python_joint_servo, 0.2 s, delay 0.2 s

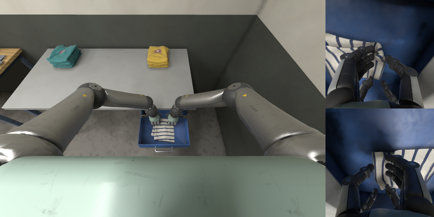R joints 65 12 -124 68 -36 -16 -32, 510 -65 721, 17 9 -98, -99 2 -16, 26, tips 0 -23 145, 23 21 147, 0 21 146, -23 21 147. L joints 64 9 -124 66 -36 -15 -33, 513 49 721, 17 -10 -98, 99 -1 17, 25, tips 0 22 145, 23 -21 147, 0 -21 147, -23 -21 147. Torso joints 875. Base. Head 0 60. Camera 123 0 1584, 49 0 -87, 0 -100 0
right.servo_j([1.127, 0.204, -2.156, 1.186, -0.624, -0.273, -0.553])
right.gripper.move(0.026)
right.move_thumb(0.000, -0.023, 0.145)
right.move_index(0.023, 0.021, 0.147)
right.move_middle(0.000, 0.021, 0.146)
right.move_ring(-0.023, 0.021, 0.147)
left.servo_j([1.124, 0.165, -2.161, 1.149, -0.621, -0.256, -0.571])
left.gripper.move(0.025)
left.move_thumb(0.000, 0.022, 0.145)
left.move_index(0.023, -0.021, 0.147)
left.move_middle(0.000, -0.021, 0.147)
left.move_ring(-0.023, -0.021, 0.147)
torso.move(0.875)
base.move(0.000, 0.000, 0.000)
head.move(0.001, 1.050)

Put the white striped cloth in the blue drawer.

right.servo_j([1.163, 0.234, -2.145, 1.266, -0.644, -0.316, -0.531])
right.move_index(0.023, 0.021, 0.146)
left.servo_j([1.162, 0.196, -2.148, 1.234, -0.642, -0.299, -0.547])
head.move(0.002, 1.047)
